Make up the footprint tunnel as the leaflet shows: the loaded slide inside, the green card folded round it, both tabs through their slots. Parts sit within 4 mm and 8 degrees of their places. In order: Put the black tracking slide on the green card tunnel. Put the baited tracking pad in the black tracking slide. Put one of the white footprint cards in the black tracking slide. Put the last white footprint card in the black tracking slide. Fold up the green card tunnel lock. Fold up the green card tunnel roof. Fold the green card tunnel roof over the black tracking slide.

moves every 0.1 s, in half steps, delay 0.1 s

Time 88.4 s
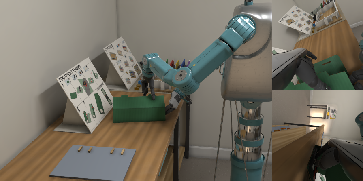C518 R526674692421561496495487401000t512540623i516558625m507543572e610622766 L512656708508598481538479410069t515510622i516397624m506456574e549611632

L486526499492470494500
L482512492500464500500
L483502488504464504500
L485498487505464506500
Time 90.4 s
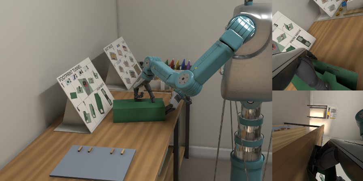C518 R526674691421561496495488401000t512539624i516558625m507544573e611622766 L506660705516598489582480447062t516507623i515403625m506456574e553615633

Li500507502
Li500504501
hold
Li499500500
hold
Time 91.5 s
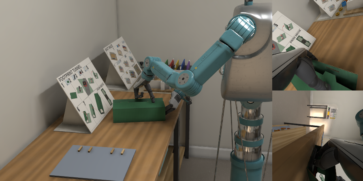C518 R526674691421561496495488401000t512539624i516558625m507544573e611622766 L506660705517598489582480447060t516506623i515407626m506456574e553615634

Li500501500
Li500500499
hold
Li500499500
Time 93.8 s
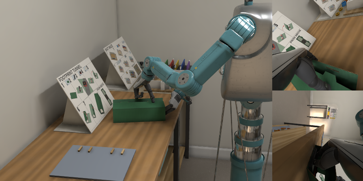C518 R526674691421561496495488401000t512539624i516558625m507544573e611622766 L506660705516598489582480447061t516506623i516405627m506456574e553615634

hold
Li500499499
Lt501499500i500499499
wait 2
Lt501499500
Li499501500
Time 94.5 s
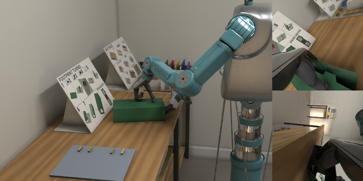C518 R526674691421561496495488401000t512539624i516558625m507544573e611622766 L506660705516598489582480447061t517506623i516404626m506456574e553615633

Lt502499500i500502501
Li500503501
Li500503501
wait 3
L497502494503492503500
L496500487503482506500t502500500i499501500
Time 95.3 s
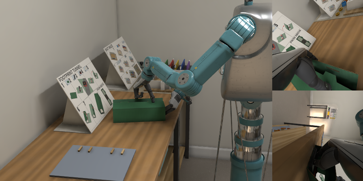C518 R526674691421561496495488401000t512539624i516558625m507544573e611622766 L505660705516598490583481447060t517506623i516406627m506456574e553615633

L495500480504478507500
L495502480504478507500
L495502486503480506500
L496502490501482504500i499499499
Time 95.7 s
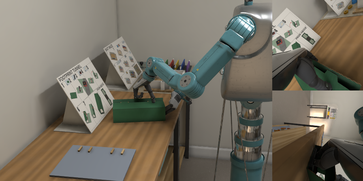C518 R526674691421561496495488401000t512539624i516558625m507544573e611622766 L505659702513599494590486458059t519506623i515407627m506456574e555617631

L496502493500486503500
L496504493501488501500
L497504494501490501500i499500500
L497504494500492503500i499500500
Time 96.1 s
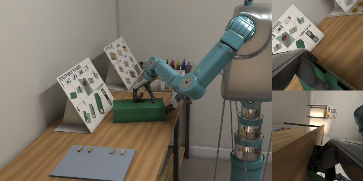C518 R526674691421561496495488401000t512539624i516558625m507544573e610622765 L504659700512599496594487467060t518506623i516406626m506456574e557618631

L497504497500492503500
L497504497501492501500i500502501
L499504496501494501500
L497504494501492501500
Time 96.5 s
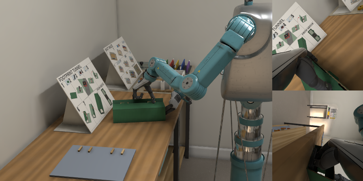C518 R526674691421561496495488401000t512539624i516558625m507544573e610622765 L504659700511599497595489472060t519506623i515407626m506456574e557619631

L499504496500490500500i499501500
L497504497500490500500
L497504497499490501500i499500499
L497504497499490501500
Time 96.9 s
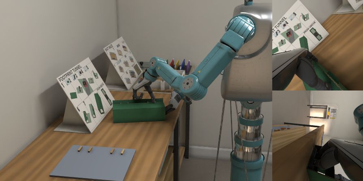C518 R526674691421561496495488401000t512539624i516558625m507544573e610622765 L504659699511599498597489478060t518506623i516407627m506456574e558619631

L497504497500492500500i499499499
Li499500500
Li499502501
hold
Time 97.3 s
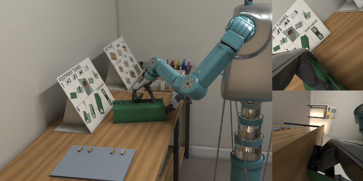C518 R526674691421561496495488401000t512539624i516558625m507544573e610622765 L504659699511599498598489482060t517506623i516407626m506456574e558619632

Li498501500
hold
Li498500500
Li498500500
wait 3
Li498500499
hold
hold
Li499501500
Li499502501
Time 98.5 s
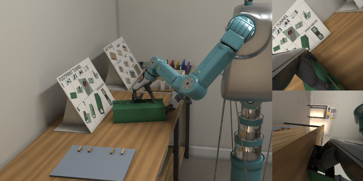C518 R526674691421561496495488401000t512539624i516558625m507544573e610622765 L504659699511599498598489482060t518506623i515407626m506456574e558619632

hold
hold
Li499501500
hold
Li499500499
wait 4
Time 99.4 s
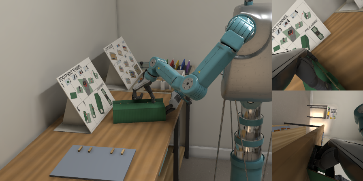C518 R526674691421561496495488401000t512539624i516558625m507544573e610622765 L504659699511599498598489482060t518506623i516407626m506456574e558619632

Li499501500
hold
Li499502501
Li499503501
hold
hold
hold
hold
Li498503500
Li498502500
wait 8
L499496501
L498486504i499501500
R503510506501500501500 L497470506t499501501
R503504506501498507500 L498458504t497503501
